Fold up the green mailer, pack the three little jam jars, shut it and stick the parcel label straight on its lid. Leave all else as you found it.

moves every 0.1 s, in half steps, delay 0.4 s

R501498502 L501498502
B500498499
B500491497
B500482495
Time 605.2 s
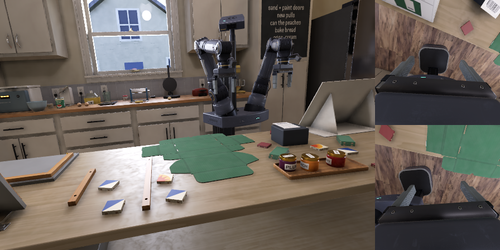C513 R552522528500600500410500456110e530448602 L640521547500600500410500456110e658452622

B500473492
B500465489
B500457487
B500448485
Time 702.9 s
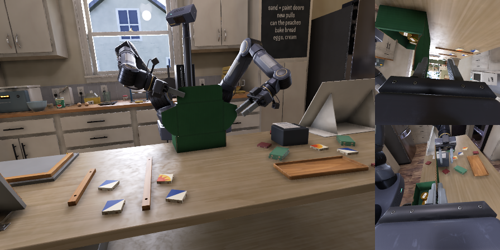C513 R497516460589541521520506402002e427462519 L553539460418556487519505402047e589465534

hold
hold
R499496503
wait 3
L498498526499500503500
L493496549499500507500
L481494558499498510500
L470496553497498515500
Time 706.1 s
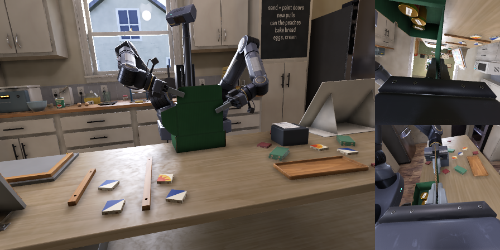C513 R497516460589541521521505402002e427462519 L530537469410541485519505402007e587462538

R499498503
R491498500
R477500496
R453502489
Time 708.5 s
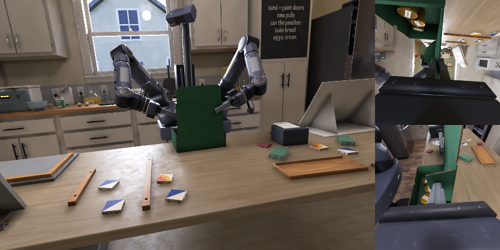C513 R486539472590541516520496402000e420465520 L530537472411541480519494402007e588460540

R494552535e492516481 L491514534461500491500e508496514
R496544525 L493518533461500491500e508502507
L492520532459500492500e512508498
R500504504 L493522529462500493500
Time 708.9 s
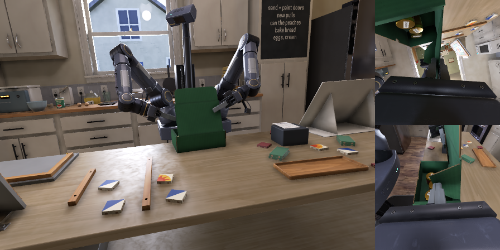C513 R485546481591540513520486403000e418464525 L528538479414538467519464408007e591457548

L493524529462502493500
L495520523469502494500
L497512515483502498500
hold
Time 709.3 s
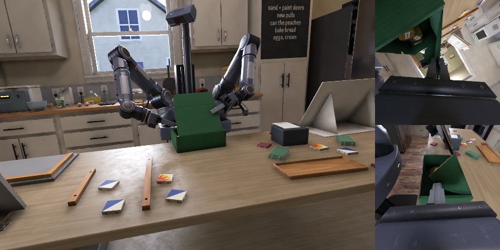C513 R484553485591540513520486403000e416467522 L527542485416533457516439423007e593457551

hold
hold
R488492500
R474484498498500501500
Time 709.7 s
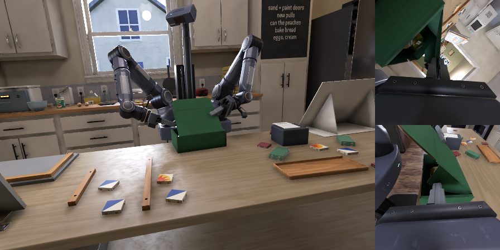C513 R484553485590541513520486403000e416467522 L526545488417528451514425435007e595460548

R460460497497502506500
R457436501492504515500 L499500503
R469408506489506526500
R490392515485506535500
R520396521484508538500
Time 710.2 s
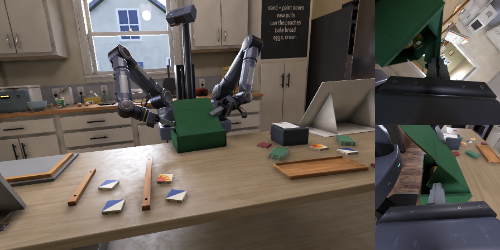C513 R481552484590541513520486403000e416466523 L526545488417528451513425435007e595460548

R547418524486508537500
R576456527489506531500
R598486529488504525500
R606504531491504521500
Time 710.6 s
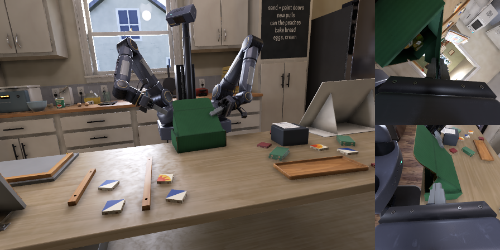C513 R475535485582556506519483403000e425453542 L526545488417528451513425435007e595460548

R606506531492504518500
R602506533492504518500
R593508536493504517500
R556518540
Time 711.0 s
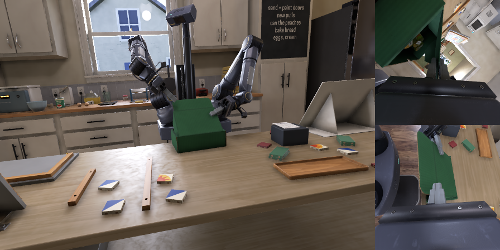C513 R489525490567574497519479404000e433447560 L526545489417528451513425435007e595460548

R518528542497502504500
R494540540
R493550533
R496560518
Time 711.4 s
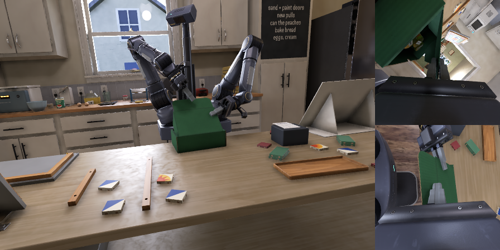C513 R510526496556582491520476405000e432448558 L526545489417528451513425435007e595460548

R497562504
R501558486
R504554477 L501496497
R500550488 L499502503489496501500
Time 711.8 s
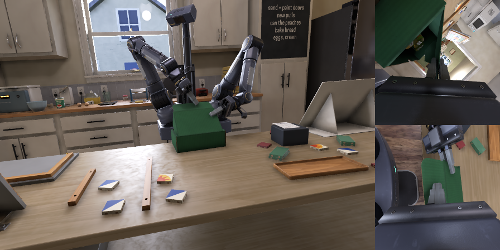C513 R512533503555583488519474405000e432448559 L526546489416528453512425435007e596460547

R496548505 L495512512477498499500
R494544515 L494520519470500496500
R494542515 L494522519469502497500
R495542512 L495522516469502497500
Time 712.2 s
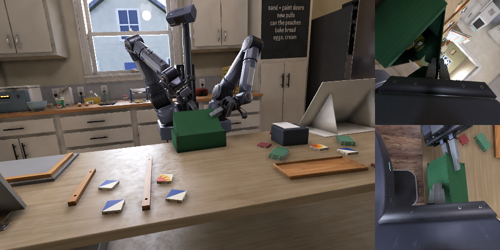C513 R513542501555582489519474405000e431449547 L526546489417528453511424435007e596460547

R497536511 L495522516471504497500
R496504514 L495514512481504499500
R494464515
R495432507
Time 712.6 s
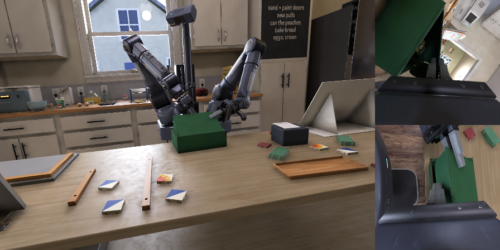C513 R512552503555583490520475405000e431451539 L526550491419521446509412453007e598465541

R495428496503500501500
R491454475507500501500
R486490458512500500500
R481514449514500501500
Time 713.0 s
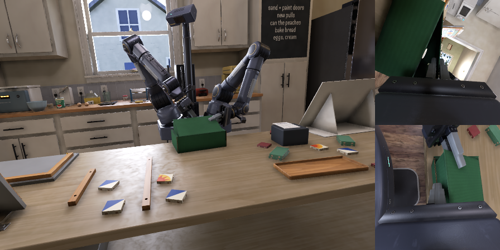C513 R512553505555583490520475405000e431451541 L525553493419515444506406465007e600471535

R482520450514500501500
R487514468
R494506489503500501500
hold
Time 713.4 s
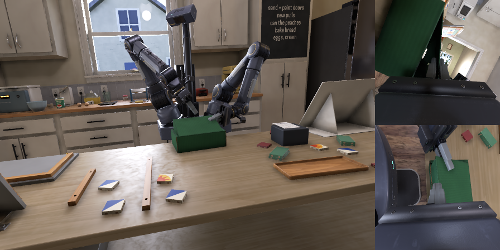C513 R510544501554584493520479404000e430449547 L525553493418515444506406465007e600471535

hold
L501500502501500502515
hold
hold
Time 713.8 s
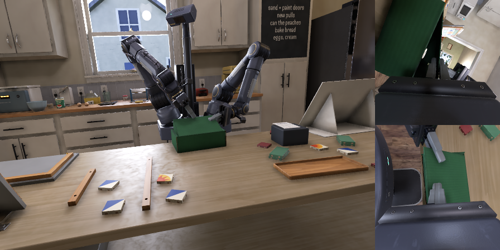C513 R507547494554584499520486403000e429452538 L525553493418515444506406465007e600471535

hold
hold
hold
L503498501
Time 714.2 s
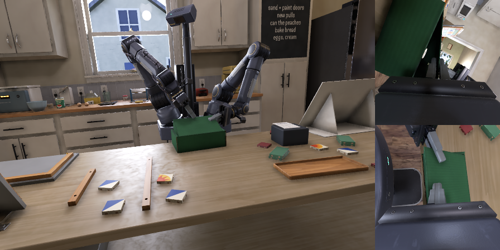C513 R507547494554584499520486403000e429452538 L525553493418515444506406465007e600471535

L524498507499506503500
L550498512498510505500
L568498516498514505500
L566494512498514505505
L561478499499510503500
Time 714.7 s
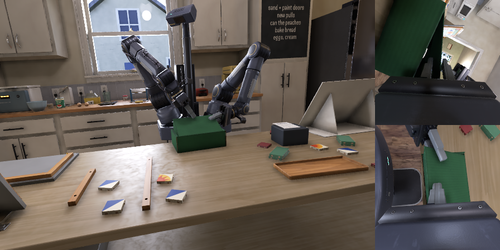C513 R507547494554584499520486403000e429452538 L526553493418515445507407465022e600471535

L553460480499506503510
R498508505 L544442464
R499518510 L535438460
R499524510e492510481 L521456472
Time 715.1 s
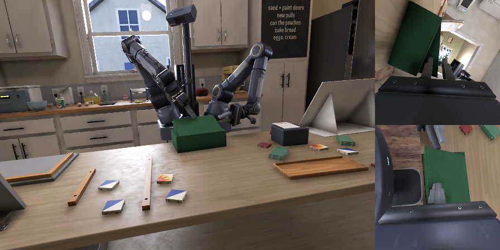C513 R508547494554584499520486403000e429452538 L539552495413511452507407465022e605471540

R499524510 L509482491
R499524510
R499524510
R499524510
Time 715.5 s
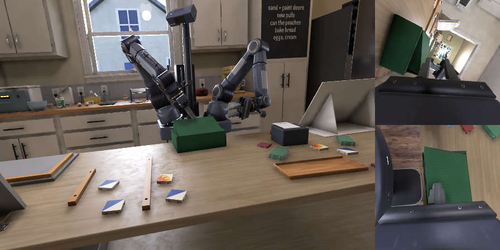C513 R507549495554584499520486403000e429452537 L548541488412511454507407465032e603465548

R498524508
R499524507
R498524505
R498516505
